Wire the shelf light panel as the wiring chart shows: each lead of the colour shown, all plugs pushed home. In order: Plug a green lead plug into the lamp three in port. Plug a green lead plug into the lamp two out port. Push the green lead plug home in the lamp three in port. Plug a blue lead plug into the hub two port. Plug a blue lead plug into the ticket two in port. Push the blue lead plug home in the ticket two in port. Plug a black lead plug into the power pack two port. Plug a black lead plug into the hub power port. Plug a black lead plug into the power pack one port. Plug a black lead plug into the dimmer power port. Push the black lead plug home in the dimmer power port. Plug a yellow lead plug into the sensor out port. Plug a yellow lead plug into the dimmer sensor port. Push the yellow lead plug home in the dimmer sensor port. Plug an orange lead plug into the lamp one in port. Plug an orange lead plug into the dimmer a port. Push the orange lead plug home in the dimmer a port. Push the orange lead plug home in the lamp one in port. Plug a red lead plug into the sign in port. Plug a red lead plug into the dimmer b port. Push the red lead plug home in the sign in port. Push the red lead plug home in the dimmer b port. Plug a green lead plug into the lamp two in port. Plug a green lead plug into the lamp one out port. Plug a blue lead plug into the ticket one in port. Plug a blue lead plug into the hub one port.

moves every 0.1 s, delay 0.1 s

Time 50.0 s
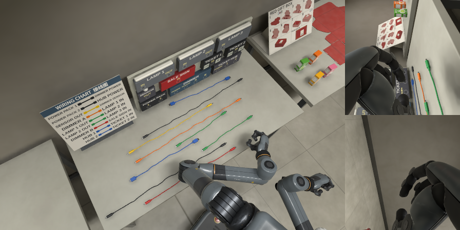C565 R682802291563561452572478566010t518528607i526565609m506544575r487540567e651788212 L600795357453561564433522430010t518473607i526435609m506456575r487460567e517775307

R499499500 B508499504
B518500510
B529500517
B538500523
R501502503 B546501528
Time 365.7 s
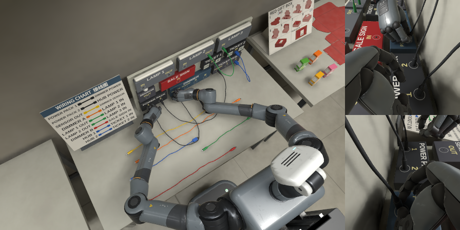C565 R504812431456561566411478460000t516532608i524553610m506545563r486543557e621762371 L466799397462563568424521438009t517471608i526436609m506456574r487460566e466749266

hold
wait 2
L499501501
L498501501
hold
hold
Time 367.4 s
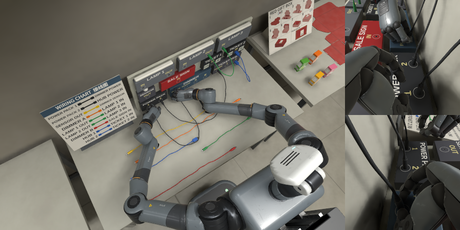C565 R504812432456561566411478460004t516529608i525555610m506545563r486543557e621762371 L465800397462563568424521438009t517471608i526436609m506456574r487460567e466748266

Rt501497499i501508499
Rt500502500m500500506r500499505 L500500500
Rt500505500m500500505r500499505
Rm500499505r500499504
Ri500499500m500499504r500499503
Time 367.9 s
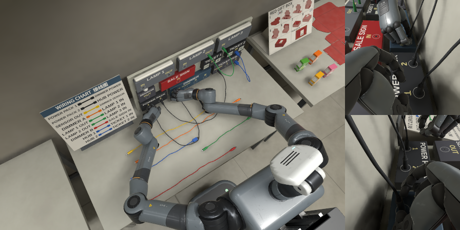C565 R504812432456561566411478460012t517526608i526565609m506545571r487541563e621762371 L465800397462563568424521438009t517471608i526436609m506456574r487460567e466748266

Rr500499502
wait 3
R500499499
hold
R500499499
hold
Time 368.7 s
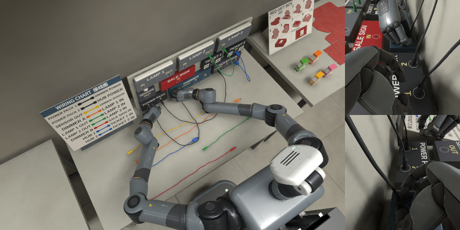C565 R504812431456561566411478460009t517528608i525564609m506544575r487540567e621762371 L465800397462563568424521438009t517471608i526436609m506456574r487460567e466748266

hold
Rt501500500
R502500500
R504500499t501500499
R504502498
R504503498
R502503498
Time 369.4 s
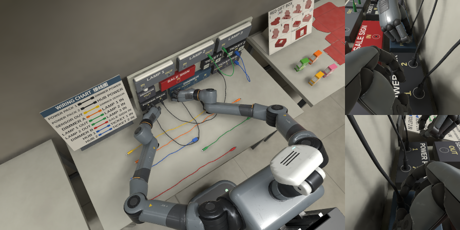C565 R505812431456561566411478460009t518529607i525564609m506544575r487540567e622762371 L465800397462563568424521438009t517471608i526436609m506456574r487460567e466748266

hold
hold
Rt500502501i500497500
Rt500504501i500495500
hold
Rt499503500i499495500
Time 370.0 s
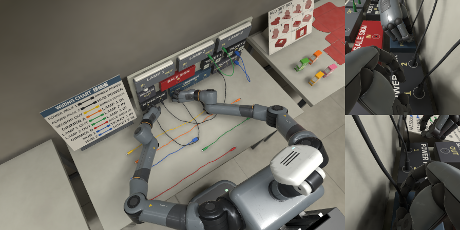C565 R506813431456561566411478460005t518531608i525560609m506544575r487540567e623763371 L465800397462563568424521438009t517471608i526436609m506456574r487460567e466748266

Rt499503500i499495500
Ri500495500
Rt500500499i500498499
Rt501503497i500496497m500500498r500500498
Rt502507496i500493495m500500497r500500497
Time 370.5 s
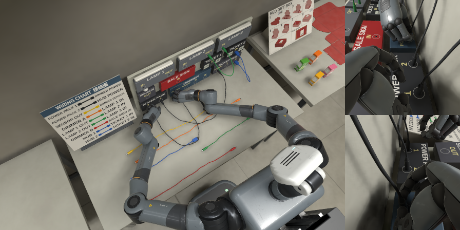C565 R505813430456561566411478460002t517532608i525556609m506544575r487540567e623763371 L465800397462563568424521438009t517471608i526436609m506456574r487460567e466748266

Rt502508496
Rt501509497i499492496m500500497r500500497
Rm500500497r500500497
Rt502509497m500500497
Ri499492496m500500497r500500497
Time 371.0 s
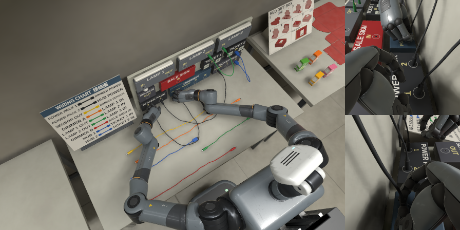C565 R506813431456561566411478460000t516534607i525555609m506544570r487540562e623763371 L465800397462563568424521438009t517471608i526436609m506456574r487460567e466748266

Rm500500497
Rt502511495i499489494m500500497r500500497
R500499500t504518490i499483488r500501498
R500498500t505523486i499479484m500501498
Rt505521488i498481485m500501498r500501499
R499498501t505518492i499484489m500501498r500501498
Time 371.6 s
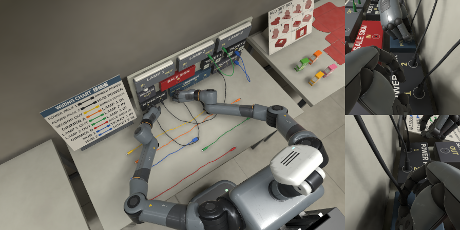C565 R506813431456561566411478460000t515534606i525555609m506544565r487541558e623763371 L465800397462563568424521438009t517471608i526436609m506456574r487460567e466748266

Rt506515493i499485490m500501498
R498497502500500500500t506517492i499483489r500501499
R498498503t507520490i499481486
R498498503t507522488i499480484r500501500
R497498504t507523487i498479483
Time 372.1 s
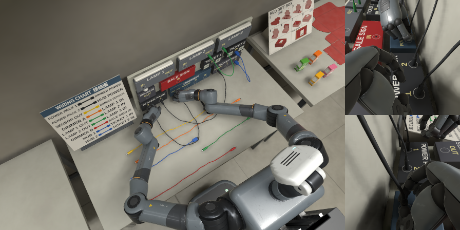C565 R506813431456561566411478460000t515535606i525554609m506546563r486542556e623762371 L466800397462563568424521438009t517471608i526436609m506456574r487460567e466748266

hold
R497498504
hold
hold
R496498504
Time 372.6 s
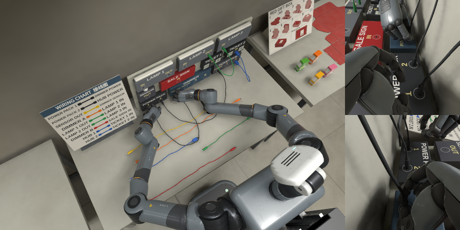C565 R506813431456561566411478460000t514535606i525554609m506546563r486543556e622762371 L466800397462563568424521438009t517471608i526436609m506456574r487460567e466748266

hold
R495498504
R495498505
Rt509522488
hold
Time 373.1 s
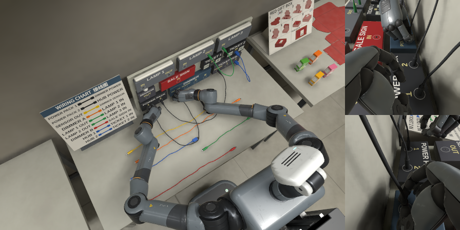C565 R506813431456561566411478460000t514535606i525554608m506546563r486543556e622762371 L466800397462563568424521438009t517471608i526436609m506456574r487460567e466748266

hold
R495498505
R495499505
R494499505
Rt506523488
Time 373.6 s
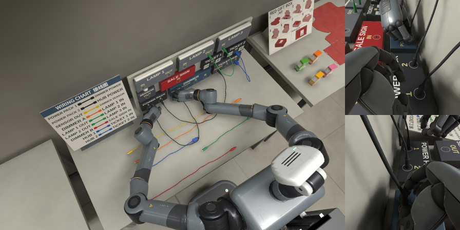C565 R505813431456561566411478460000t515535606i525554608m506546563r486543556e622762371 L466799397462563568424521438009t517471608i526436609m506456574r487460567e466748266

hold
hold
hold
R494497504
hold
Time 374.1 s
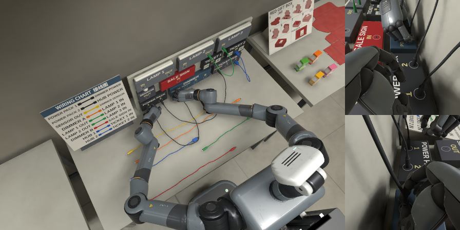C565 R505813432456561566411478461000t514535605i525553608m506546563r486543556e621762371 L466800397462563568424521438009t517471608i526436609m506456574r487460567e466748266

R493498504
R495498505
R495497505
R494496504
hold
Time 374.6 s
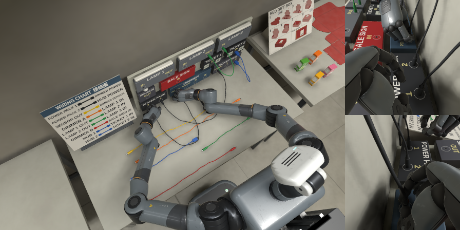C565 R505813432456561566411478461000t514535605i525553607m506546563r486543556e621762371 L466800397462563568424521438009t517471608i526436609m506456574r487460567e466748266

R493496503
R493497503
hold
R494497504
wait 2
R495498505
R496499505
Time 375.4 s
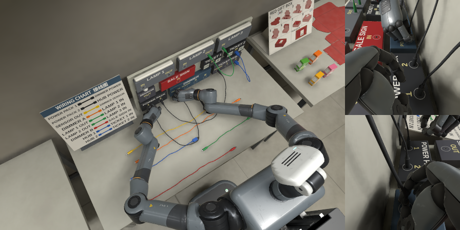C565 R505813432456561566411478461000t514535605i525553607m506546563r486543556e621762371 L466800397462563568424521438009t517471608i526436609m506456574r487460567e466748266

R496499506
hold
R495498506
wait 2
R497499504
R498499502
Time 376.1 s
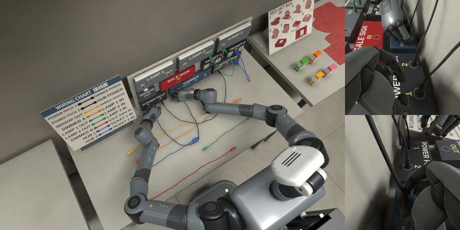C565 R505813432456561566411478460000t513535605i525553607m506546563r486543556e621762371 L466799397462563568424521438009t517471608i526436609m506456574r487460567e466748266

R499499500
R499499499
R500499498
R500499498
hold
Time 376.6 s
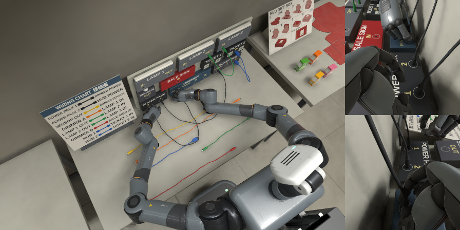C565 R506813431456561566411478460000t512536606i525553608m506546563r486543556e623763371 L465800397462563568424521438009t517471608i526436609m506456574r487460567e466748266

hold
R499499500
R498499501
R497499503
R496499504
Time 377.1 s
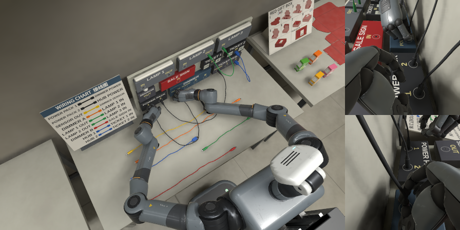C565 R506813432456561566411478460000t512536605i525553608m506546563r486543556e622762371 L466800397462563568424521438009t517471608i526436609m506456574r487460567e466748266

R496499505
R496499505
R495499505
L498501500
R497499503
R498499501
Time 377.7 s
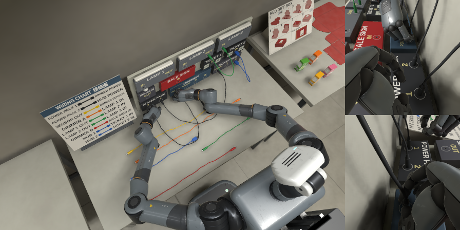C565 R506813432456561566411478461000t513536605i525553607m506546563r486543556e621762371 L466799397462563568424521438009t517471608i526436609m506456574r487460567e466748266

R498499500
R499499499
R499499500 L501501501
hold
L500500500
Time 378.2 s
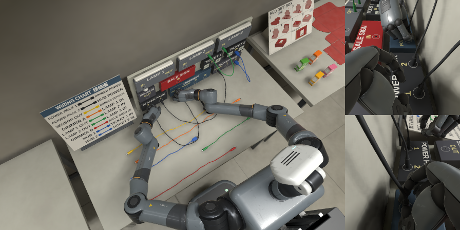C565 R506813432456561566411478460000t512536606i525553608m506546563r486543556e622763371 L466800397462563568424521438009t517471608i526436609m506456574r487460567e466748266

hold
Rt507517492i499484490
Rt502506498i499494497
Rt500499500i500500499
Rt500499500i500501499
Rt500499499i500501499
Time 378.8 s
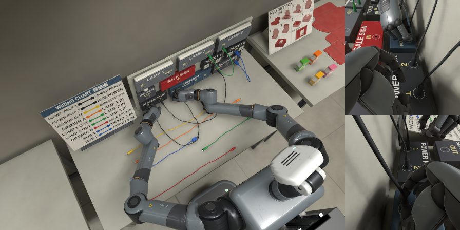C565 R506813431456561566411478460000t512534606i525554608m506546563r486543556e622762371 L466800397462563568424521438009t517471608i526436609m506456574r487460567e466748266

Rt500499500i500502500
Rt501495500i501507500m500499502r500499502
Rt503493503i501510501m500498506r500499505
Rt505494502i501508501m500498507r500499505
Rt504499501i500503501m500499507r500499505
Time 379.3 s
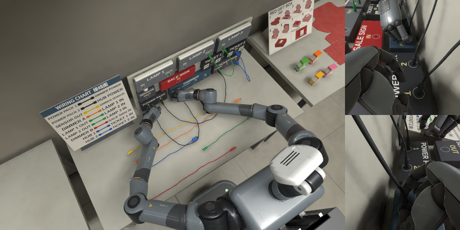C565 R505813432456561566411478460009t514528607i525563608m506544567r487542559e622762371 L465800397462563568424521438009t517471608i526436609m506456574r487460567e466748266

R502499499t502502500m500500506r500499505
R508490493t501502500r500499505
R514481488m500501503
R518478487
R518481489m500500501
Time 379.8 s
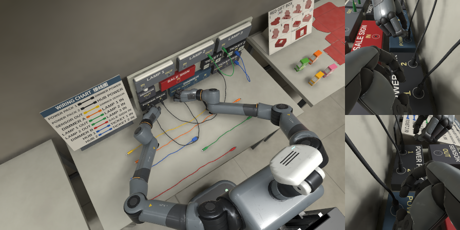C565 R509808428456561566411478460009t517528608i526564609m506544574r487541566e628761372 L465800397462563568424521438009t517471608i526436609m506456574r487460567e466748266

R511489494
R504497498
hold
hold
R497502502
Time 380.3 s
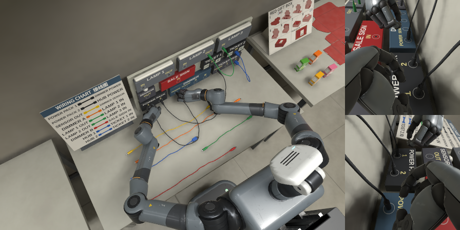C565 R513804426456561566411478460009t517529608i526564609m506544575r487541566e636759373 L465800397462563568424521438009t517471608i526436609m506456574r487460567e466748266

R493504503
R492506503
R492506503501500501500
R492506504
R492507504
